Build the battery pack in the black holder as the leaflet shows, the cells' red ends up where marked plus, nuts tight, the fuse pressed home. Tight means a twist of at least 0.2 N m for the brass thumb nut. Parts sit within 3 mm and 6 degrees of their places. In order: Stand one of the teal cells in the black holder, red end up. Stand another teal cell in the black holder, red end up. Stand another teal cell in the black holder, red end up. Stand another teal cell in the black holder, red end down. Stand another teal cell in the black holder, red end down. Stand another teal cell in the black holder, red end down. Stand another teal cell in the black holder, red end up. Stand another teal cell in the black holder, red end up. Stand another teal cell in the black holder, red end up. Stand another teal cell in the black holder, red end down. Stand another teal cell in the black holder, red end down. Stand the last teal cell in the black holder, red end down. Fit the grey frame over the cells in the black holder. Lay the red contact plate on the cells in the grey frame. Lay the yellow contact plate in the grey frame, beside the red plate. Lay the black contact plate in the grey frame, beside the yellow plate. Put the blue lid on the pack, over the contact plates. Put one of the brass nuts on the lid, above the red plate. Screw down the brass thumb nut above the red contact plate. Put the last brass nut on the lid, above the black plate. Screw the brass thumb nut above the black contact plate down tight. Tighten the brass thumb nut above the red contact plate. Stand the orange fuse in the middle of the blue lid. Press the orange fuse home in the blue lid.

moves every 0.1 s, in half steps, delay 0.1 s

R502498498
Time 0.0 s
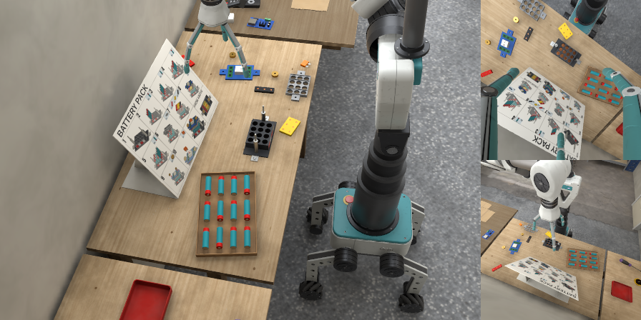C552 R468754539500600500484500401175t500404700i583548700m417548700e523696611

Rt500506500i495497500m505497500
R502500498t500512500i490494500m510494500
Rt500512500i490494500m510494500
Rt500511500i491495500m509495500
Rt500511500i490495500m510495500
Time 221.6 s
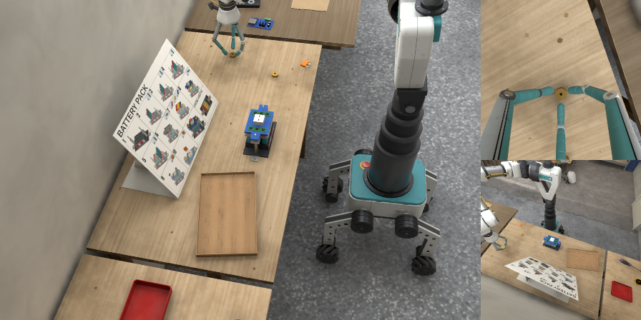C552 R470837644500600500593500536033t500477700i519511699m480511699e548739686

R502520498
R502510498
hold
Rt500503500i498499500m501499500
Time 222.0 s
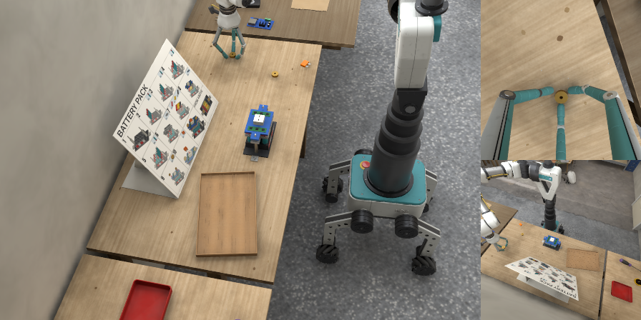C552 R470840644500600500593500536033t500477700i519511699m480511699e548741686

Rt500505500i496498500m503498500
Rt500505500i496498500
Rt500504500i496498500m503498500
Rt500501500i499499500m501500500
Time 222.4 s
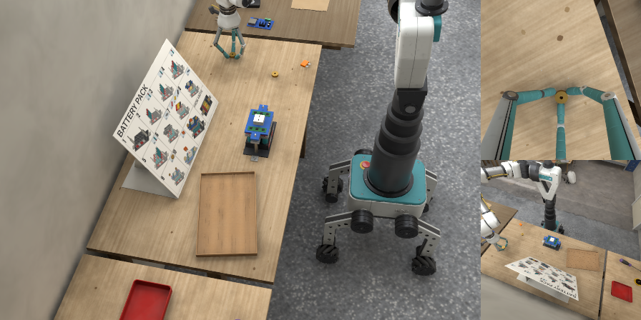C552 R470841644500600500593500536024t500482700i516509700m483510699e548741686

Rt500505498i494496498m505497498
hold
Rm505497499
hold
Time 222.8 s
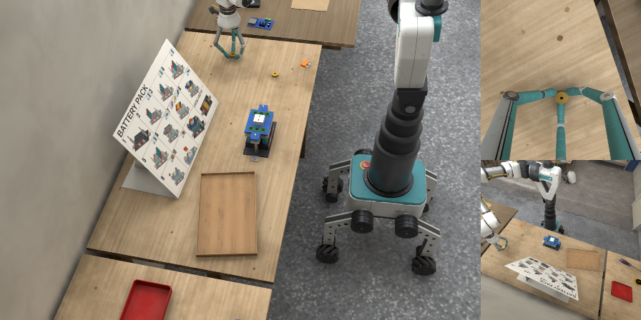C552 R470841644500600500593500536021t500484699i515509699m484509699e548741686

Ri494497498
hold
hold
Rm506497498
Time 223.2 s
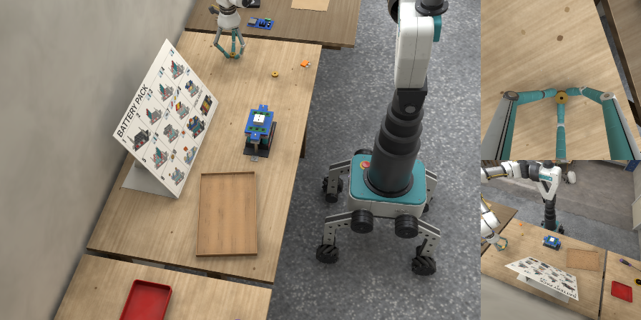C552 R470841644500600500593500536021t500484699i514509699m484509699e548741686

Rt500504499i494496498m506496498
R502496498
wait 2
R502472496i493496498m507496498e500488498
R503450488500498500500t500505499e502478498
R509440459500492500500e497468490
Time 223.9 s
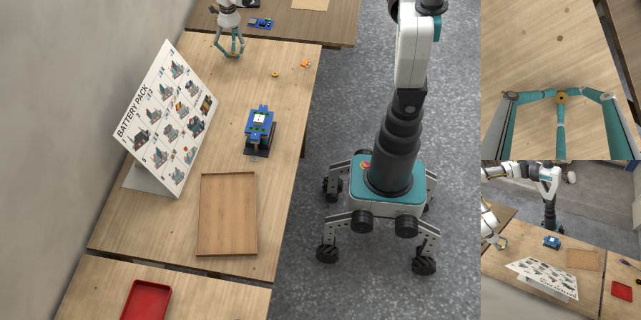C552 R470839644500600500593500536021t500484699i514508699m484509699e548741686

R516444425500486500500e486470479
R520454390500480500500e475476468
R522460370500474500500i492496497e467478456
R526464362500472500500e460480447
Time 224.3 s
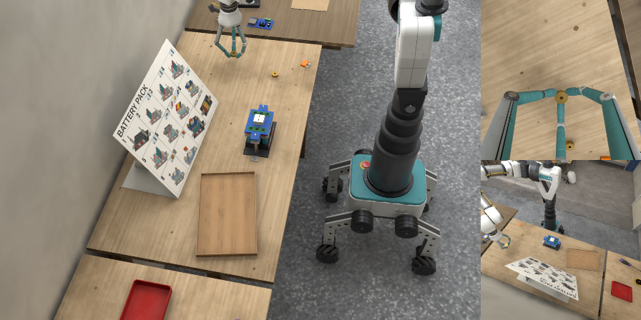C552 R472830632500600500590500543021t500484699i514508699m484509699e547735683

R527466358500472498500e457482441
R527466358500472498500e457484437
R527466358500472500500e457484431
R525466358500472500500e458482427
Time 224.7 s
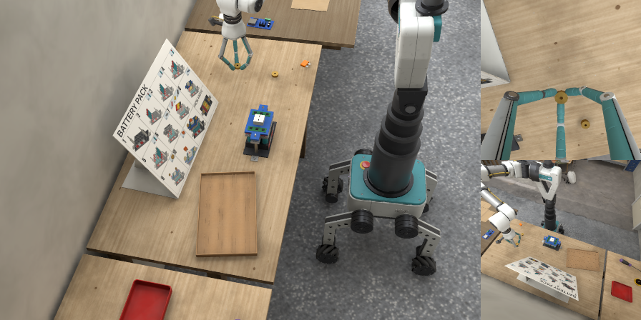C552 R476825609500600500582499557021t500484699i514508699m484509699e540732674

R527466356498472500500e458482419
R527468358498472500500
R525466358498472500500
R527466358500472500500m508496497
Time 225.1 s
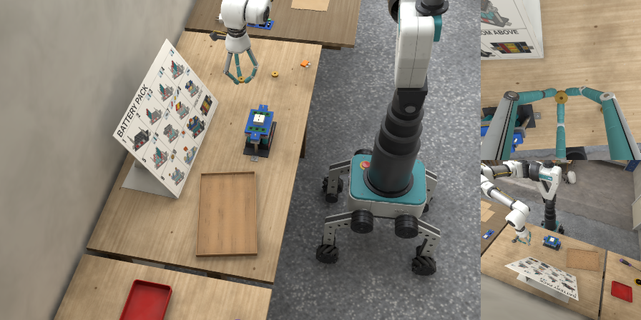C552 R480820586500600500572500569021t500484699i514508699m484509699e533728661

R527468358500472500500e466488402
R527468358500472500500e470488396
R525466358498472500500e474492394
R527466358498472500500e478496389
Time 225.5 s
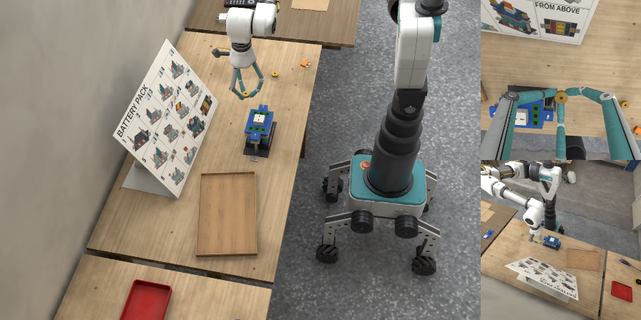C552 R484815563500600500560500580021t500484699i514508699m484509699e527726645

R527466358498472500500e483494387
R527470358500470500500
R526468362500472500500
R523472382500476502500
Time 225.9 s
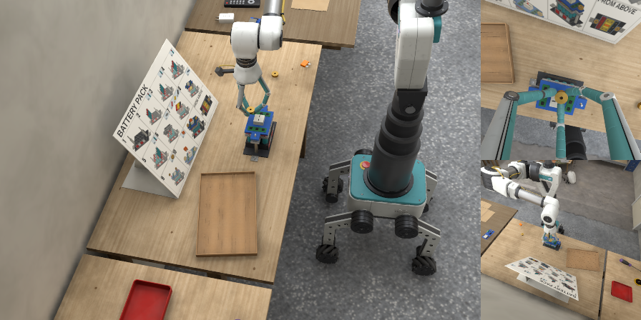C552 R488810540501600500547500588021t500484699i514508699m484509699e524725626

R519478406498482502500e502500422
R512486443
hold
R503496490500498500500
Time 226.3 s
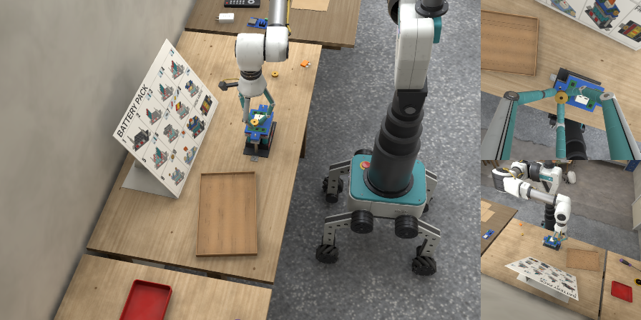C552 R490807526500600500538500593021t500484699i514508699m484509699e524725612

hold
hold
hold
R502518500500496500500
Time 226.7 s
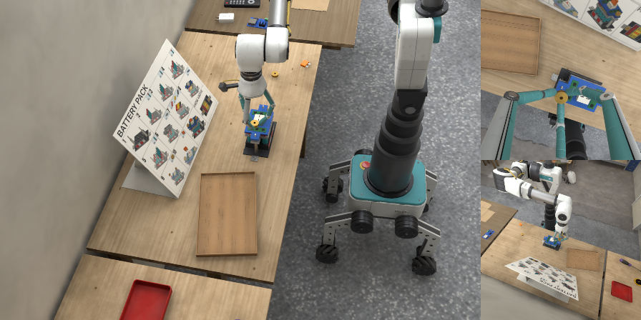C552 R490807525500600500537500593021t500484699i514508699m484509699e524725610

R502536502500492500500
R502550502502488500500
R502548502502490500500
R504540500500492500500
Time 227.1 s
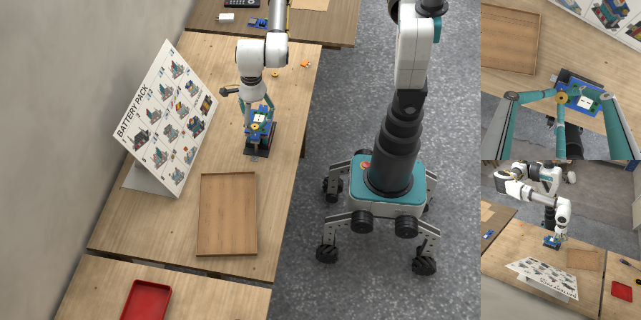C552 R490812525500600500533500594021t500484699i514508699m484509699e523727611

R502528498500496500500
R502520500
R502514498
R502508498
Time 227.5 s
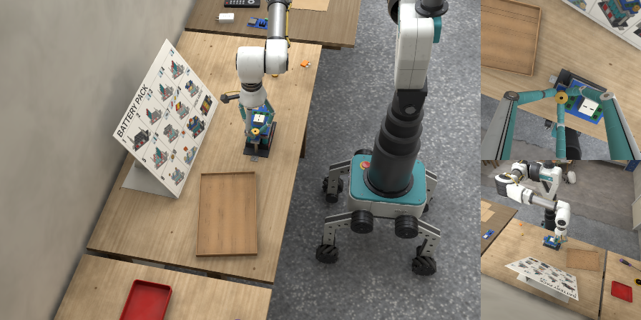C552 R490818526500600500531499595021t500484699i514508699m484509699e522731610

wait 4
R502500500
R502502500
Re500500498
hold
Ri493497498m507495498
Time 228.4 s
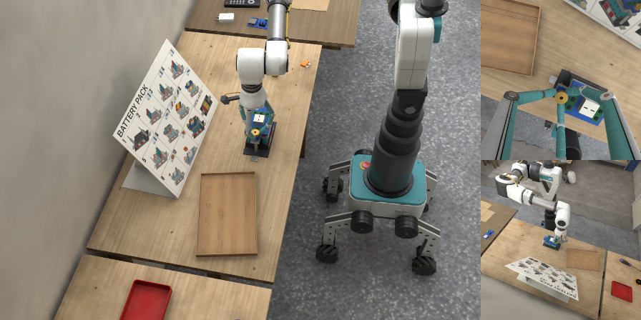C552 R490818526500600500531500595021t500484699i514508699m485509699e522732610

hold
hold
R504500500500502500500
R504500500500508500500t500504499i494498499m506496498
R504502500500532500500m506497498
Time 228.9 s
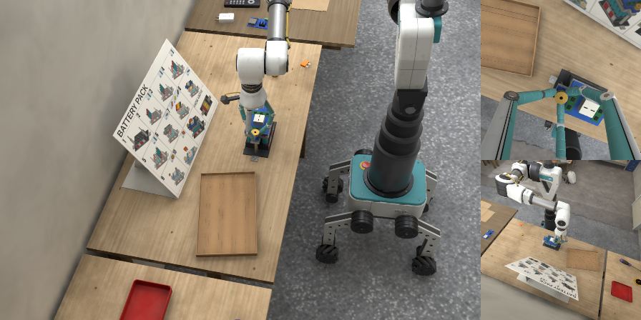C552 R490818526500600500531500595021t500484699i514508699m485508699e522731610

R504502500500560500500e502492498
R504502500500598500500t500503499i494499498m505497498
R504502500500626500500e508474493
R504502500500646500500
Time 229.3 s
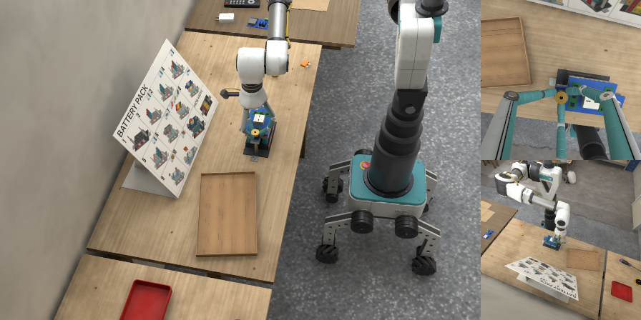C552 R490818526500600500563500578021t500484699i515508699m485509698e523730610

R504500498500654500500i494500499m504496499e509466487
R504500498500656500500
R504500498500656500500e513464483
R504500498500658500500e515462481
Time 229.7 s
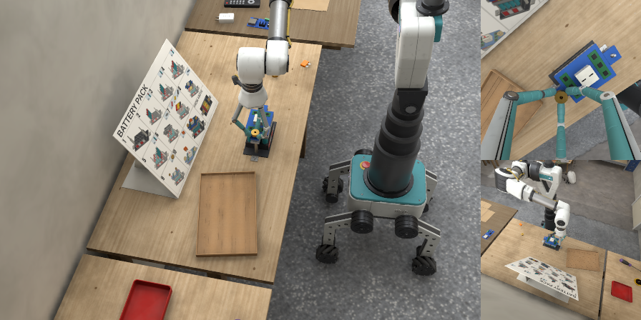C552 R490818526500600500600500504021t500483699i515508699m485509698e524725609

R504500498500658500500e516460477
R504500498500658500500e518460477
R502500498500658500500e520460472
R502500498500656500500i494501499m503496499
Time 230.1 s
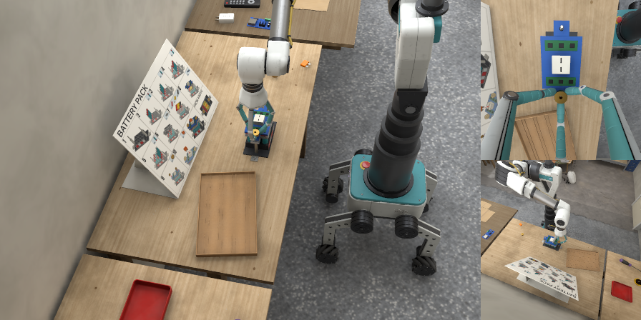C552 R491819526500600500566500425021t500483699i515507699m485508699e527718606

R502500496500656500500
R502500496500656500500e513480481
R500500498500658500500e504496494
R500500498500658500500e500502500
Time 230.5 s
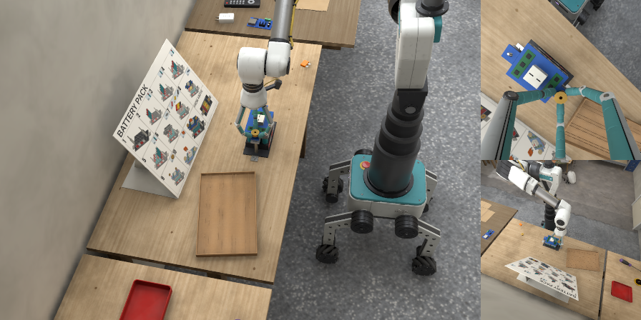C552 R491819526500600500485500401021t500483699i514508699m484508699e530712602

R500500498500658500500e500502500
R500500498500658500500e500502502
R500500498500656500500e500502496
R500500498500656500500e500502500
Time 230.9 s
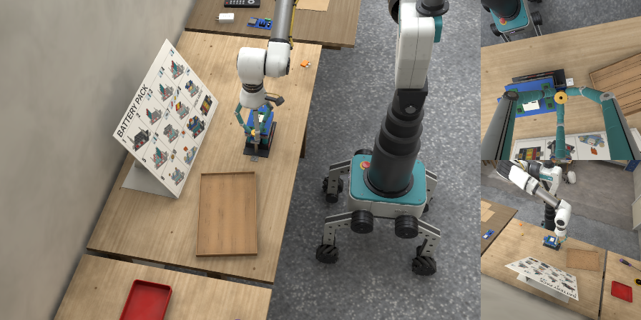C552 R491819526500600500414500449021t500483699i514508699m484508699e530711601

R500500498500656500500e496508502
R502498500500658500500
R502500500500658500500e498504502
R502498500500658500500
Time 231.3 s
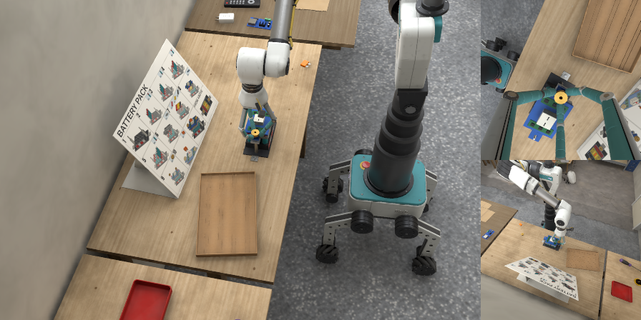C552 R491819526500600500403500523021t500483699i514508699m484508699e530711601

R502500500500654500500
R502500500500642500500i495499499m504497499
R502500500500622500500
R502498500500582500500
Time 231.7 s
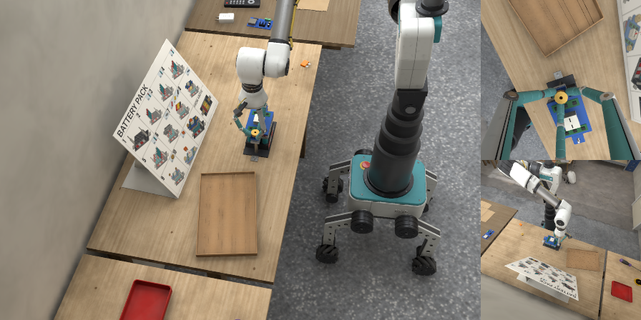C552 R491819526500600500462500592021t500483699i515508699m485508699e532709599

hold
R502498500502518500500
hold
hold
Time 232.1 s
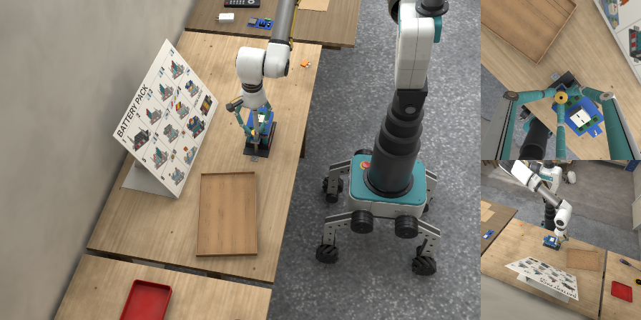C552 R491819526500600500488500599021t500483699i515508700m485509699e534707597

hold
R502500500500498502500t500502499i497499499m502498499
R504500500500490502500t500501500i500500501m500500501
R504500500500468500500t500499500i501501500m499501500e495508508
R504498500500440500500t500498500i501501500m499501500
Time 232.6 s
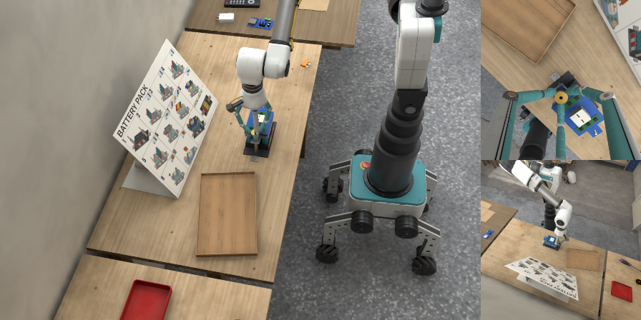C552 R491819526500600500487500599022t500483699i515508700m484509699e534706597

R502498500500402500500t500498500i502501500m498501500
R502498500498374500500i501501500e473538534
R502498500500356500500t500499500i501501500m500500499
R502498500500348500500t500499500i501501500m501500500e473548534
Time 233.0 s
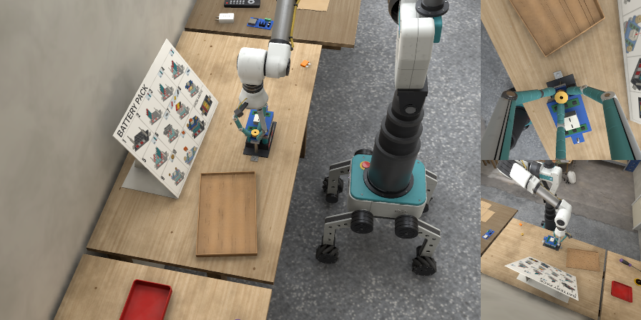C552 R491819526500600500444500583027t500481699i517510700m483510699e531710600

R502498500500344500500t500499500m500501500
R500498500500344500500t500499500e478546528
R502498500500344500500m499500500
R502498500500344500500e483540517
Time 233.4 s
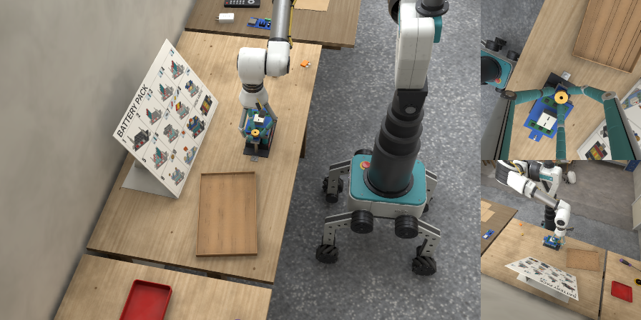C552 R491819526500600500401500512028t500480699i518510700m483510699e527717606

R502498500500344500500
R500498500500342500500e485544515
R502498500500342500500
R502498500500342500500e489536509
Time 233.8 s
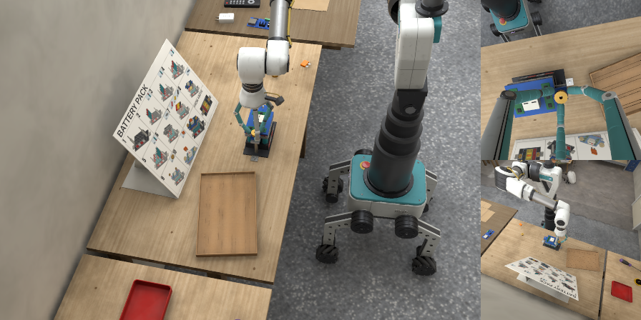C552 R491819526500600500427500431029t500479699i518511700m482510699e524724609

R502498500500344500500
R500498498500344500500e492530505
R502498498500344500500
R502498498500344502500
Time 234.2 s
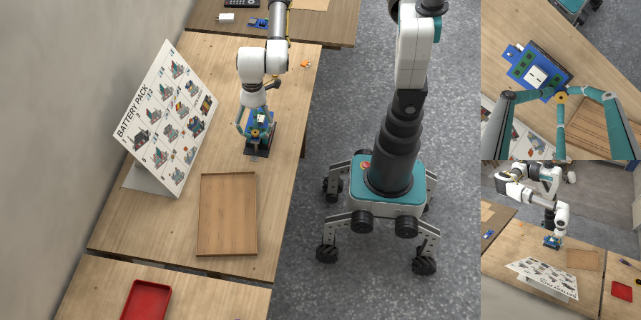C552 R491819526501600500507500400029t500479699i518511700m482510699e523730611

R502500498500342502500e494528506
R502498498500342502500
R502498498500342500500
R502498498500344500500e496522502
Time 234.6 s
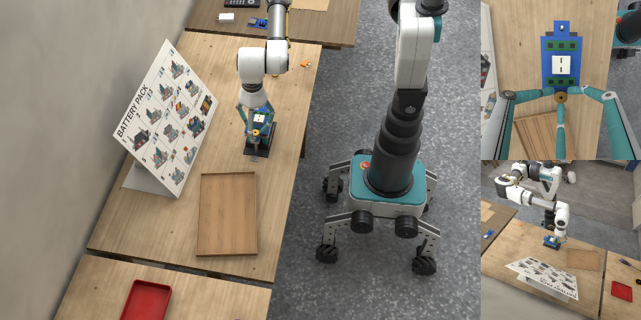C552 R491819526500600500581500442029t500479699i518511700m482510699e522734612

R502498498500344500500
R500498498500344502500
R502498498500342502500e496522500
R502498498500346500500
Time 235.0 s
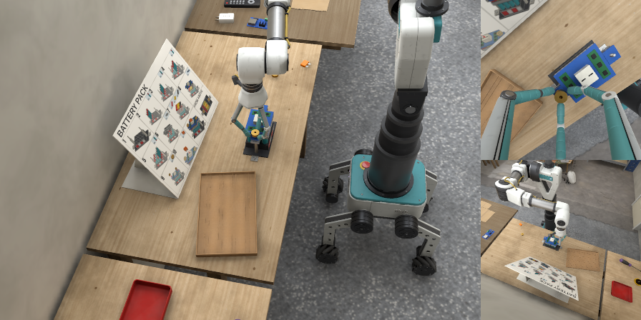C552 R491818526500600500597500525029t500479699i518511700m482510699e521738612

R502498498500358500500e498514498
R502498500500380500500t500502500i496498499m502499500
R504498500500420500500
R502498500500464500500t500504499i494496498m505497499
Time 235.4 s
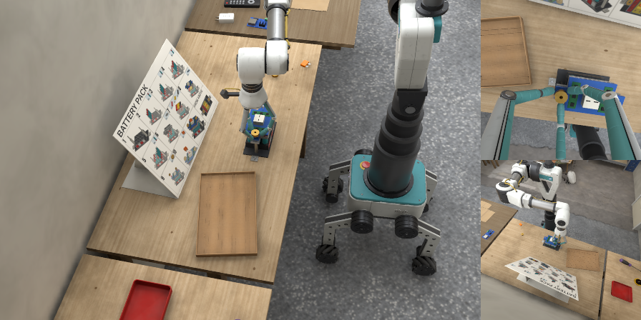C552 R490818526500600500549500587028t500480699i517510700m482510699e521740613

R502498498500514500500t500499500i500499500m500501500
R502498498500556502500t500503499i495497499m504498499e502490500
R502498498500596502500
R502498498500626500500
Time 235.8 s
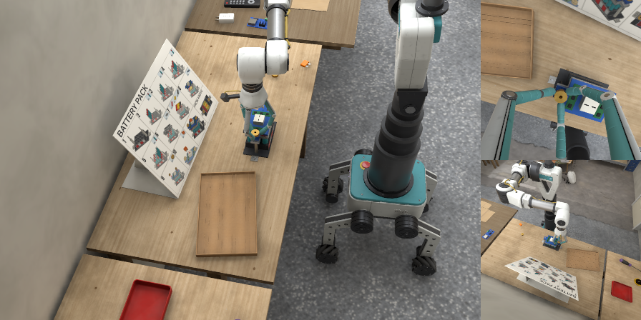C552 R491818526500600500545500589023t500481699i515508699m484509699e521741613

R502498500500644500500e502486496
R502498500500652500500i494499498
R502498500500656500500e504476498
R502498498500656500500i495500499m503497499
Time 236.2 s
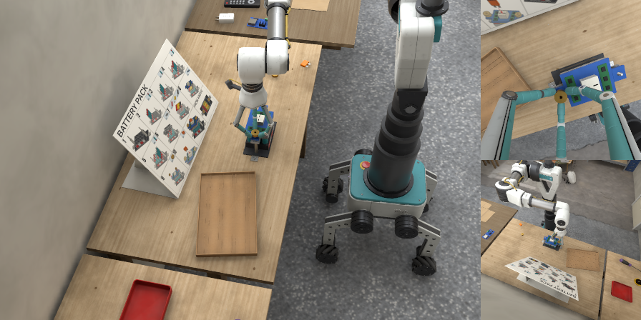C552 R491818526500600500593500536022t500482699i515507699m485510699e521738613

R502498498500656500500m503496499
R502498498500658500500i495501499e504480494
R502498498500658500500
R502498498500658500500e506476496
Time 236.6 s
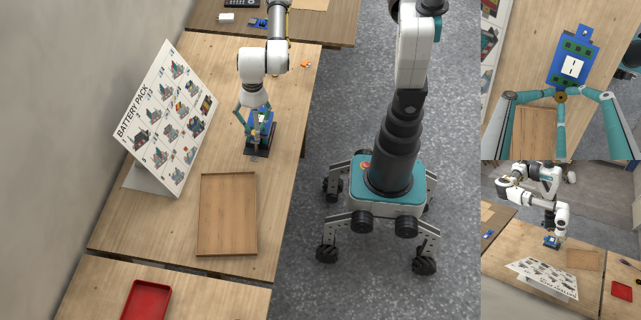C552 R491818526500600500592500461022t500482699i515507699m485510699e522735612

R502498498500656500500e505476492
R502498500500656500500e508470493
R502498498500658500500
R502498500500658500500i494500499
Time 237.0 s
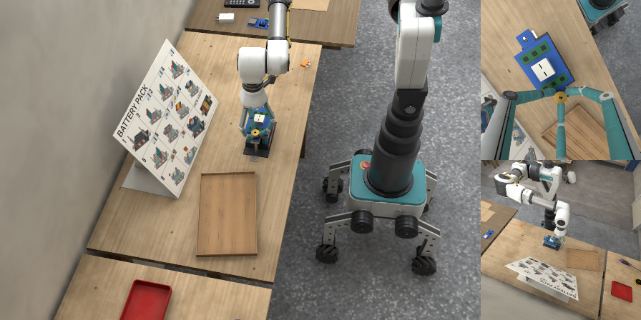C552 R491818526500600500518500402022t500482699i515507699m485509699e523730611

R502498498500658500500e509468487
R502498500500658500500i494500498
R502498500500658500500e513462485
R502498500500656500500
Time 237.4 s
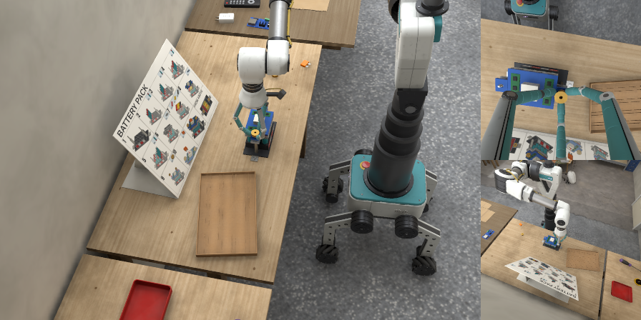C552 R491818526500600500444500417022t500483699i514508700m485509699e524725609

R502498498500656500500m503495498e516460479
R502498500500656500500
R502498500500658500500e520458474
R502498500500658500500m504496499
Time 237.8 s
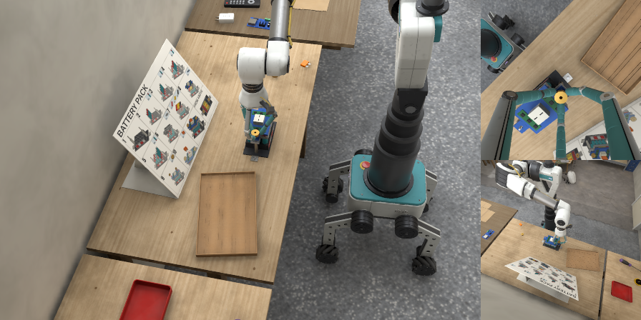C552 R491818526500600500400500501022t500483699i514508699m485509699e527718606

R502498500500658500500e524458468
R502496500500654500500i494500499
R502496500500642502500e525460466
R502498500500620502500
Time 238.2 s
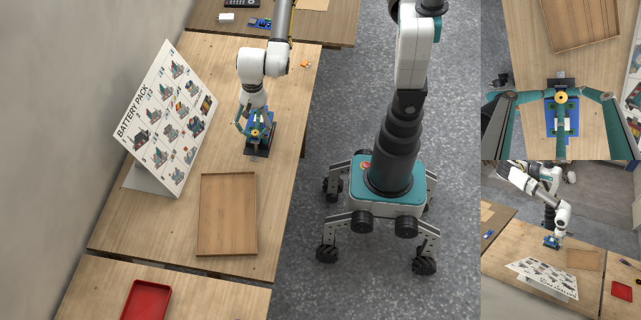C552 R491818526500600500437500578022t500483699i515508699m485509699e530711602

R502498500500582500500m504497498
R502498500500544500500
hold
hold
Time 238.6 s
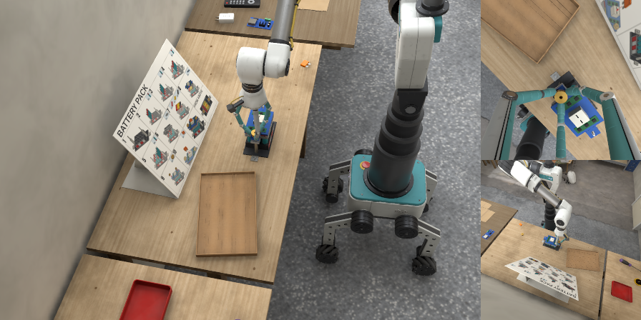C552 R490819526500600500486500599022t500483699i515508699m485509699e533707598

hold
hold
R504498500500498500500t500501500i497500499m502499499
R504496500500492500500t500501500i500500501m501500500
R504498500500468500500t500499500i501501500m499500500e492512507
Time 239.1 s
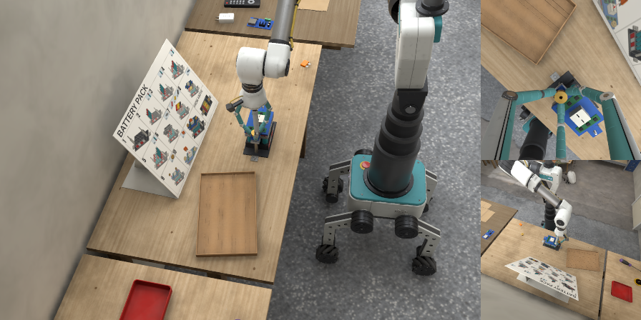C552 R490819526500600500488500599022t500483699i515508699m485509699e533707598

R504498500500440500500t500498500i501501500m498501500
R504498500500404500500e480530524
R502498500500374500500m499500500
R502498500500356500500t500501500m501500500e473546534
